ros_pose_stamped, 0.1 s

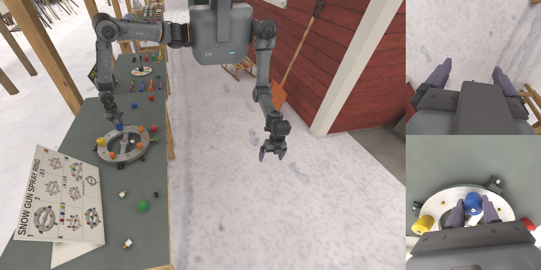R 202 -658 66, 0 0 -100, -66 75 0, 38. L 542 206 48, 0 0 -100, 0 -100 0, 94. Base. Camera 1157 -175 832, -73 4 -69, 8 100 -3
right_pose: {position: {x: 0.2023, y: -0.6576, z: 0.0656}, orientation: {x: 0.355, y: -0.935, z: -0.001, w: 0.000}}
right_gripper: {position: 0.0381}
left_pose: {position: {x: 0.5419, y: 0.2064, z: 0.0480}, orientation: {x: 1.000, y: 0.000, z: 0.000, w: 0.000}}
left_gripper: {position: 0.0940}
base: {forward: 0.0000, left: 0.0000, turn_left: 0.000}

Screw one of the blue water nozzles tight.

right_pose: {position: {x: 0.2032, y: -0.6580, z: 0.0656}, orientation: {x: 0.106, y: -0.994, z: -0.001, w: 0.000}}
right_gripper: {position: 0.0322}
left_pose: {position: {x: 0.5424, y: 0.2060, z: 0.0477}, orientation: {x: 1.000, y: 0.000, z: 0.000, w: 0.000}}
